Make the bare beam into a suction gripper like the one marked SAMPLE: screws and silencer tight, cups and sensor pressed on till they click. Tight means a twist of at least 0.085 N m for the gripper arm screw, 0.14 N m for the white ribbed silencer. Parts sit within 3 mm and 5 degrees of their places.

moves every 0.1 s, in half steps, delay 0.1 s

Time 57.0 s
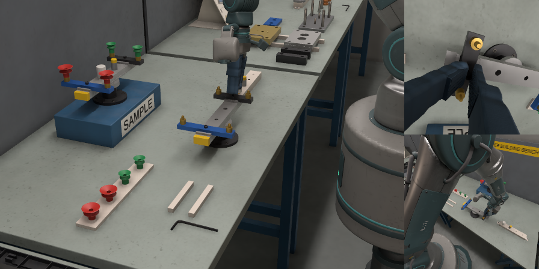C528 R518664615492598480464479409007e569527588

hold
hold
hold
R501498497500500500512
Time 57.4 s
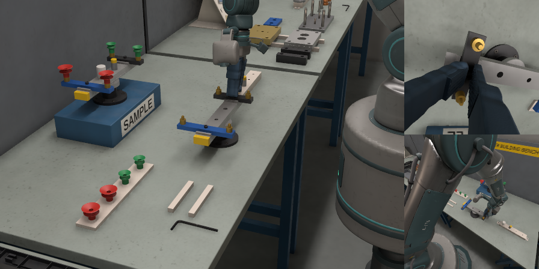C528 R518665615492598480464479409007e568528588

hold
hold
hold
R505498496505500497500
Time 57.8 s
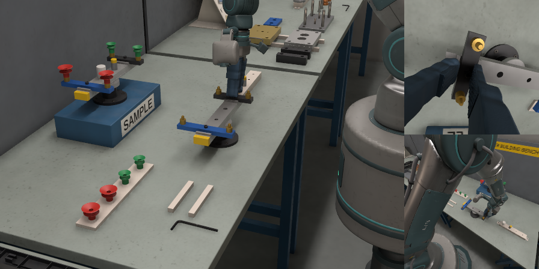C528 R518665615492598480464479409020e568528588

R507496492515500495500
R513496489522500491500
R515494490528500489500
R513496494522500491500
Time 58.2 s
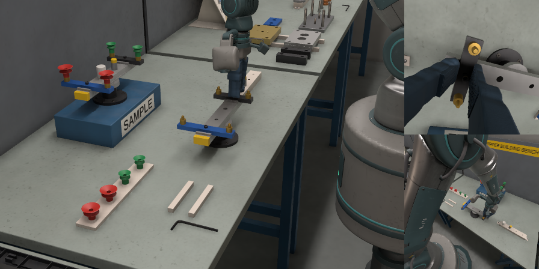C528 R520665614497600492463492407020e568526584

R506496495512500497500
hold
R502498499
hold
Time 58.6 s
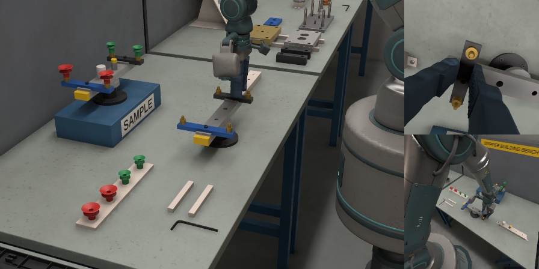C528 R521665613500600500463500407020e568524580

hold
R503498505
R502500513
R487500515
R470498517
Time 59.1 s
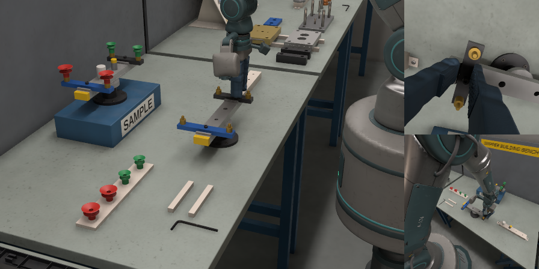C528 R521665614500600499463499407020e568525581

R467498518
R475498512
R487498500
R499498489
